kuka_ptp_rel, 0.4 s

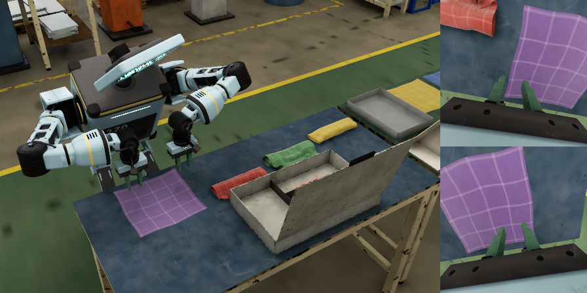R joints 131 33 -93 119 98 -88 85, 422 -107 106, 0 0 -100, 0 -100 0, 34. L joints 146 30 -110 118 106 -75 82, 423 104 105, 0 1 -100, -1 -100 -1, 35. Torso joints 341. Base. Camera 1706 -491 1272, -68 41 -61, 52 86 -1

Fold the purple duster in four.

R: PTP_REL {A1 0.00, A2 -0.09, A3 -0.01, A4 -0.07, A5 0.01, A6 -0.02, A7 0.02}
L: PTP_REL {A1 -0.01, A2 0.08, A3 -0.02, A4 0.02, A5 -0.02, A6 0.01, A7 -0.06}
SET_base({forward -1.6, left -18.3, turn_left 0.01})
